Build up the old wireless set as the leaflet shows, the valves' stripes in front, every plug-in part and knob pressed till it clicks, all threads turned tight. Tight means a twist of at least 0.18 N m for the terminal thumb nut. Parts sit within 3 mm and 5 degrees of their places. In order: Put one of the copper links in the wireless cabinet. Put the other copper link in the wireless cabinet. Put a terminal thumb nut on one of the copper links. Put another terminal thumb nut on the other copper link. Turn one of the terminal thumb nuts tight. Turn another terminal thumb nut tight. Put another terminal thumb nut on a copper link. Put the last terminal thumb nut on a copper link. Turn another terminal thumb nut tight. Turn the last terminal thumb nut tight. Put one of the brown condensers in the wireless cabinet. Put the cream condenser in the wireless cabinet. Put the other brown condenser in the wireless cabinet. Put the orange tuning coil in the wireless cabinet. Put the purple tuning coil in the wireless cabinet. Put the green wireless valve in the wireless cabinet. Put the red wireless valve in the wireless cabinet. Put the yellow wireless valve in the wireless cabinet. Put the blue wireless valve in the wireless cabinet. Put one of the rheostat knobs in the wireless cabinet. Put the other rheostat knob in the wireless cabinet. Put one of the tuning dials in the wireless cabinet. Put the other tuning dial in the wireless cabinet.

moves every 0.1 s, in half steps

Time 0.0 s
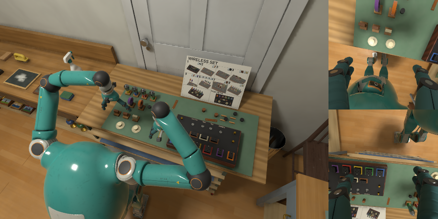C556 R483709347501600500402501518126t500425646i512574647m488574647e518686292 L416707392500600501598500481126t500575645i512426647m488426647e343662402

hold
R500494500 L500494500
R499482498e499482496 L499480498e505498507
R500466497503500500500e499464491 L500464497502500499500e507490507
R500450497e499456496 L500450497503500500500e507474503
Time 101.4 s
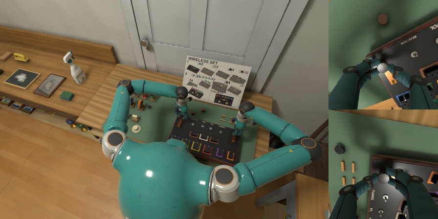C556 R584754375499600500475500403015t500482645i512514646m488515646e617673312 L507754404501600500554500416015t500517645i512486646m488485646e432683409

R497498499500606500500 L500498500500606500500
R497498499500604500500 L498498501500606500500
R497498499500606500500 L500498500500608500500
R498498501500606500500e498494501 L501498502500606500500
R498498501500608500500 L501498502500606500500
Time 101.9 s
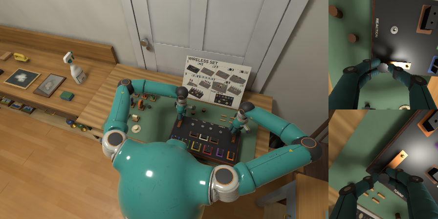C556 R584754375500600500406500467015t500482645i512514646m488515646e617672312 L507754404500600500459500409015t500518645i512486646m488486646e433683409

R498498501500606500500 L501498502499606498500
R498498501500604500500 L501498502500604500500
R498498501500606500500e500494500 L501498502500604500500
R498498501500598500500 L502498499500598500500e503492501
R500498500500562500500 L502498499500564500500
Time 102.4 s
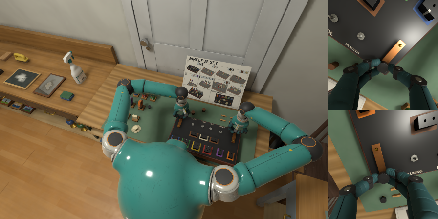C556 R584754375499600500419500559015t500482645i512514646m488515646e617671312 L507754404500600501402501481015t500517645i512486646m488486646e432682409

R501498502500524500500
L502498499500504500500
hold
hold
R500498500502498499500t500523489i500483492m500482492 L502498499500498500500t500477489i500517492m500517492
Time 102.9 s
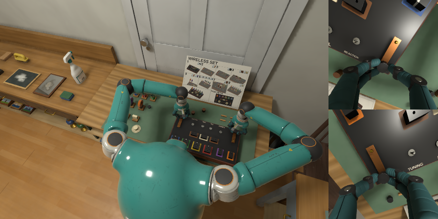C556 R584754375499600499426500567015t500482645i512514646m488515646e617671312 L507754404500600501400500492015t500517645i512486646m488486646e433682409

R500498500502494499500t500508497i500494498m500494498 L502498499500494500500t500492497i500506498m500506498
R499498503500484500500t500499500i500501500m500501500 L504498500500484500500t500501500i500499500m500499500
R499498503498468501500t500498500i500502500m500502500 L504498500500468500500t500502500i500498500m500498500
R501500502500438500500t500498500i500503500m500503500 L503498501500438500500t500502500i500496500m500497500
R501500502500408500500t500497500i500504500m500504500 L502500499500410500500t500502499i500495500m500496500
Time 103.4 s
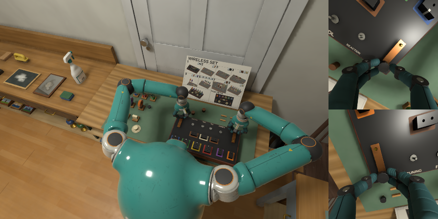C556 R584754375499600500411499545021t500478645i512516646m488517646e617672312 L507753404500600501406501466021t500522646i512484646m488484646e433682409

R500500500500394500500t500495500i500508500m500507500e500498500 L502502499499396498500t500504499i500493500m500493500
R500500500500392500500i500506500 L500500500500392500500t500505500
R500500500500394500500t500499500 L498500501500394500500i500496500
R499500498500392500500i500502500 L500500500500394500500t500500501
R499500498500390500500 L500500500500392500500
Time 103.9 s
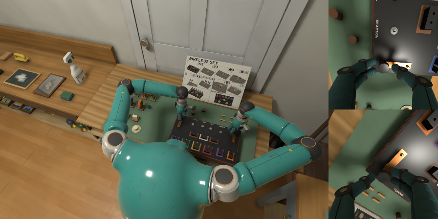C556 R584754376499600500409499459032t500474645i512523646m488523646e617672312 L507754404501600500467501406033t500527645i512477646m488477646e433683409

R500500500500392500500e500498500 L500500500500394500500t500498500
R500500500500392500500 L500500500500394500500
R500500500500394500500 L500500500499394498500e498494501
R500500500500392500500 L500500500499394498500
R500500500500392500500 L498498501500394500500
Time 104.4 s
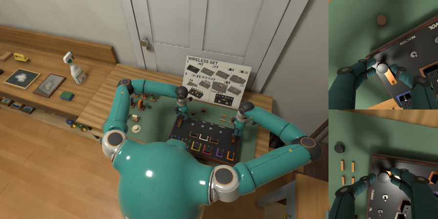C556 R584754375500600499496499400031t500475645i512524646m488524646e617673313 L507754404501600500568499427031t500525645i512477646m488477646e433683409

R500500500500392500500e499496498 L498498501500394500500
R500500500500392500500 L500500500500394500500
R501498502503392501500 L500500500500394500500
R500502500500392500500 L499502498500394500500
R500498500500392500500 L500498500500394500500
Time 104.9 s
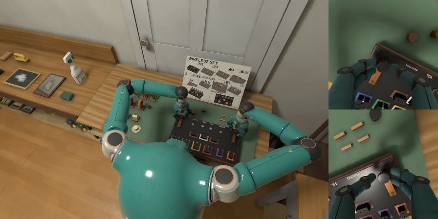C556 R584754375500600500582500443031t500475645i512524646m488524646e617673312 L507754404502600500599498516031t500525645i512477646m488477646e432683409

R500500500500392500500e500496500 L500500500500392500500
R502500499500392500500 L500500500500392500500
R500498500500392500500 L500500500500394500500
R500498500500392500500 L500498500500394500500
R500500500500392500500 L500500500500394500500
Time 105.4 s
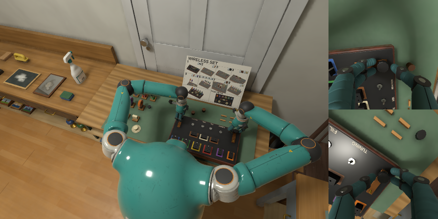C556 R584754375500600500596500529031t500475645i512524646m488524646e617674312 L507754404501600501549499587031t500525645i512477646m488477646e432684409

R500502500500392500500e500498500 L502500499500394500500
R500500500500394500500 L500500500500394500500
R500498500500392500500 L500500500500394500500
R500500500500390500500 L500500500499394498500
R500502500500394500500 L500500500499394498500e500498500
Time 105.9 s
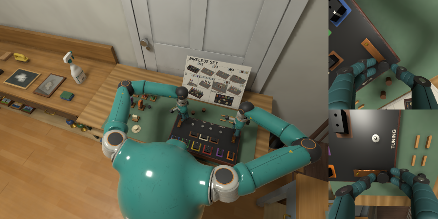C556 R584754375500600500517500599031t500475645i512524646m488524646e617674312 L507753404501600501446500584031t500525645i512477646m488477646e432686409

R500500500500400500500 L500500500500400500500
R500498500500436500500 L500500500500438500500
hold
hold
L500500500500500500500
hold
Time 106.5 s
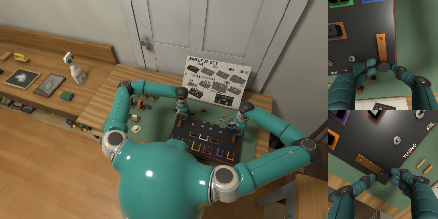C556 R584754375500600500469500595031t500475645i512524646m488524646e617675312 L507754404501600501413500550031t500525645i512477646m488477646e432685409

Rt500504500i500496500m500496500 Lt500496500i500504500m500503500
Ri500495500 Lt500495500m500504500
Rt500504500m500496500 Lt500495500i500504500m500504500
Rt500504500i500495500m500496500 Lt500501500i500504500m500504500
Rt500499500i500495500m500496500 Lt500501500i500504500m500504500
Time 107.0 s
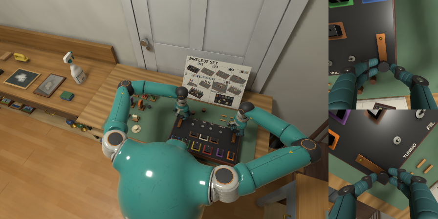C556 R584754375500600500469500595023t500479645i512519646m488519646e617675312 L507754404501600501413500550024t500522646i512481646m488481646e432685409

Rt500499500i500495500m500496500 Li500504500m500504500
Ri500495500m500496500 Li500504500m500504500
Ri500498500m500496500 Li500504500m500504500
Ri500501500m500495500 Li500504500m500504500
Rt500506499i500496499m500497499 Li500499500m500504500
Rt500518493i500486494m500488495 Lt500499500i500501500m500499500
Rt500527487i500478490m500481490 Lt500487496i500509497m500508497
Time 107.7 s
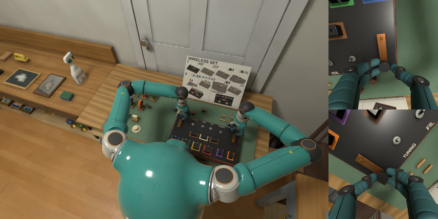C556 R584754376500600500469500595019t500479645i512515647m488515647e617675312 L507754404501600501413500550020t500523646i512485647m488487647e432685409

Rm500481491 Lt500478491i500517493m500515493
R500500500t500521491i500482493m500484493 Lt500477490i500517493m500517493
R500500500500504500500i500483493 L500500500500504500500i500518492
R500500500500526500500e499494503 L500498500500528500500m500516493
R500500500498554501500 L500498500500556500500
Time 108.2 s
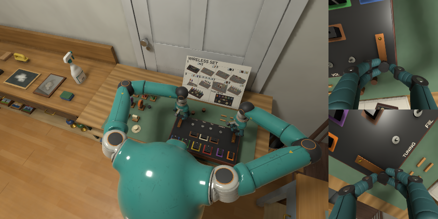C556 R584754375500600500477500597015t500481645i512513646m488513646e617674312 L507754404501600501418500557015t500520645i512487646m488488646e432685409

R500500500498580501500 L500498500500580500500
R500500500500598500500 L499498498500596500500
R500500500500606500500e498494501 L499498498500602500500
R500500500500604500500t500523489i500481491m500482492 L500498500500602500500t500478490i500518492m500516493
R499500498500606500500t500522490i500482492m500483493 L500500500502606499500
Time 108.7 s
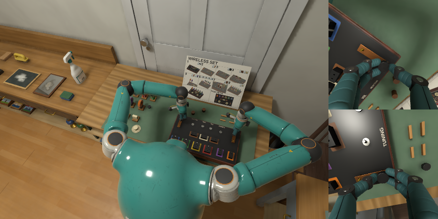C556 R584754375500600500560500580015t500481645i512513646m488513646e617673312 L507754404501600500489500599015t500520645i512487646m488488646e432685409

R499500498500606500500t500521491 L500498500502606499500
R499500498500606500500t500522490 L500498500501604502500t500476489i500520491m500518492e501490502
R499500498500606500500t500525488i500480491m500480491 L500498500501604502500t500474488i500521490m500519491
R499500498500606500500t500527486i500477489m500478489e499494503 L500498500500604500500t500474487i500522490m500520491
R499500498498606501500t500529485i500476489m500477489 L500498500499604498500t500471485i500524488m500522489
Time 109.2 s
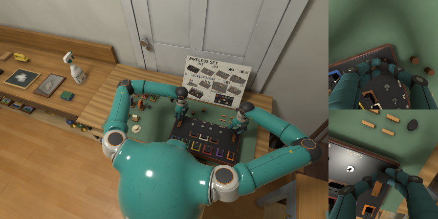C556 R584754375500600500600500495015t500481644i512513646m488513646e617673312 L507754404501600500576499565015t500519645i512487646m488488646e432684409

R499500498498606501500 L500498500499604498500
R497500499500606500500 L500498500502604499500
R497500499500606500500e498494501 L500498500502606499500e499492498
R497500499500606500500 L500498500500606500500
R497500499500604500500 L501498502500602500500
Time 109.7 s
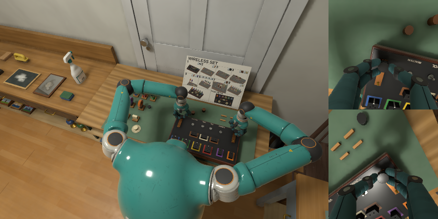C556 R584754375500600499551500414015t500481644i512513646m488513646e617672312 L507754404501600500597499474015t500519645i512487646m488488646e432683409

R497500499500606500500 L501498502500604500500
R497500499500606500500 L501498502500604500500
R498500501500606500500e499494503 L501498502500604500500
R498500501500606500500 L501498502499604498500
R498500501500604500500 L503498501499604498500e500492500
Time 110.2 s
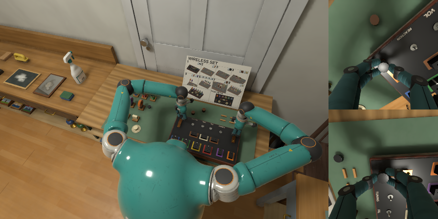C556 R584754375500600499457499410015t500481644i512513646m488513646e617672312 L507754404501600500534500406015t500519645i512487646m488488646e432684409

R498500501500606500500 L503498501500606500500
R498500501500602500500 L503498501500600500500
R500500500500482500500 L500500500500482500500
hold
hold
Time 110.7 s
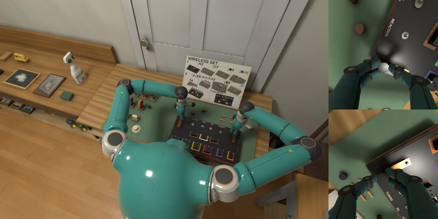C556 R584754375500600499430499428015t500481644i512513646m488513646e617673312 L507754404501600500503500400015t500519645i512487646m488488646e432683409

hold
hold
R500500500500512500500
R500500500500524500500t500523489i500481491m500481491
R500500500500542500500t500520492i500483493m500484493
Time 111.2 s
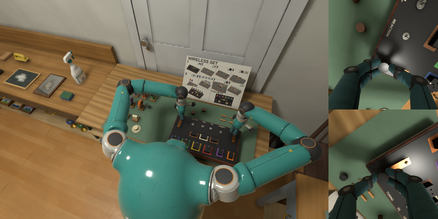C556 R584754375500600499425499434015t500481644i512513646m488513646e617673312 L507754404501600500503500400015t500519645i512487646m488488646e432683409

R500500500500562500500e498492501
R500500500500582500500
R500500500500598500500
R500500500500606500500
R500500500500608500500
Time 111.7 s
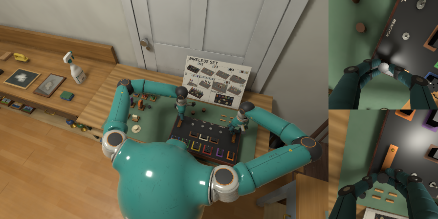C556 R584754375499600499400499495015t500480645i512513646m488513646e617672312 L507754404501600500503500400015t500519645i512487646m488488646e432683409

R500500500500608500500t500522490i500482492m500483492e499494503
R500500500500600500500t500525488i500480490m500480491
R500500500500564500500t500528486i500478489m500478490
R500500500500500500500t500529485i500477489m500477489 L500500500500500500500
hold
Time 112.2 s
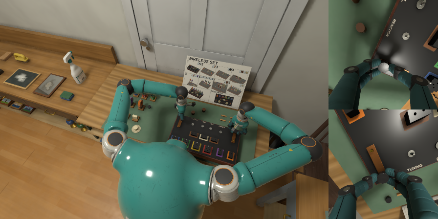C556 R584754375499600500421499561015t500481645i512512646m488513646e617672312 L507754404501600500503500400015t500519645i512487646m488488646e432683409

hold
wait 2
Rt500527487i500478490m500478490
R500500500500498500500t500514495i500489496m500489496
R500500500500496500500t500499500i500500501m500500501
R500500500500486500500t500498500i500501500m500502500
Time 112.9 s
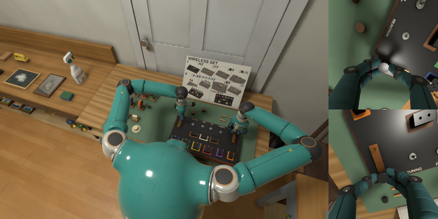C556 R584754375499600500417499556018t500479645i512513647m488514647e617672312 L507754404501600500503500400015t500519645i512487646m488488646e432683409

R502500499500470500500t500498500i500503500m500503500
R502502499500440500500t500497499i500503499m500504499
R502502499500414500500t500495500i500509500m500508500
R500500500500402500500t500496500i500510499m500508500e499498503
R498498501500406500500t500499501i500507500
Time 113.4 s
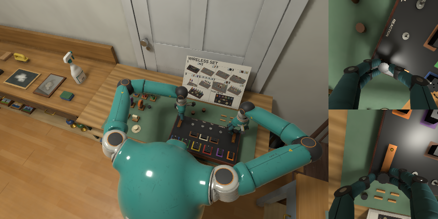C556 R584754375499600499400499492032t500474645i512523646m488522646e617672312 L507754404501600500503500400015t500519645i512487646m488488646e432683409

R499498503500440500500t500501501i500503500m500502500
hold
Rt500501500
hold
Rt500505500i500496500m500497500
Ri500495500m500496500
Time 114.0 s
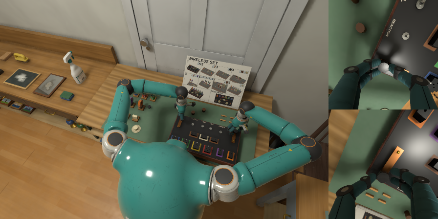C556 R584754375499600499403499475028t500477646i512523646m488522646e617672313 L507754404501600500503500400015t500519645i512487646m488488646e432683409

Rt500505500m500496500
Rt500505500i500495500m500496500
Rt500500499i500495500m500496500
Ri500495500m500496500
Rt500499499i500495500m500496500
Ri500500499m500496500
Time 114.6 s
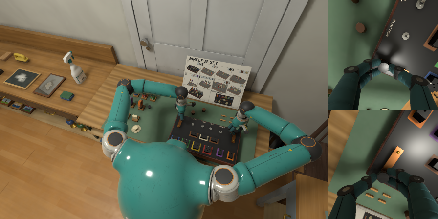C556 R584754375499600499403499475020t500478645i512516646m488515646e617672313 L507754404501600500503500400015t500519645i512487646m488488646e432683409

Ri500501500m500496500
Rt500499500m500499500
Rt500511496i500490497m500493497
Rt500520492i500483494m500485494
R502500499500502500500t500514495i500488496m500489496 L500500500500502500500
R500500500500514500500t500515494i500487495m500488495 L500500500500514500500
R500500500500530500500t500518493i500485494m500486494 L500500500500528500500
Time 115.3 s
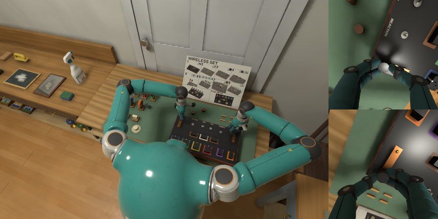C556 R584754375499600499402499479016t500480644i512514646m488514646e617672313 L507754404501600500498500400015t500519645i512487646m488488646e432683409

R500500500500536500500t500521491i500483493m500483493 L500500500500534500500
R500500500500536500500t500524489i500481492m500481492 L500500500500534500500
R500500500500524500500t500527487i500479490m500479490 L500500500500522500500
Rt500528486i500478490
hold
Rm500478490
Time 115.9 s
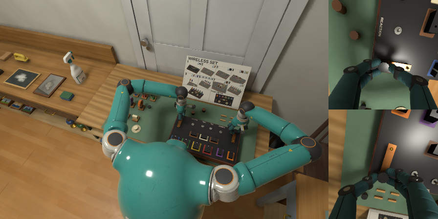C556 R584754375499600499400499501015t500481644i512513646m488513646e617672313 L507754404501600501477501403014t500519645i512487646m488489645e432683409

Rt500521490i500483493m500483493 Lt500478490i500519491m500517492
Rt500508497i500494498m500494498 Lt500492498i500507498m500506498
R500498500t500499500i500501500m500501500 L502498499t500501500i500499500m500499500
Rt500498500i500502500m500502500 Lt500502500i500498500m500498500
R500496500t500497500i500503500m500503500 L502496499t500503500i500497500m500497500
R500480500500498500500t500497500i500504500m500504500 L502480499t500503500i500497500m500496500
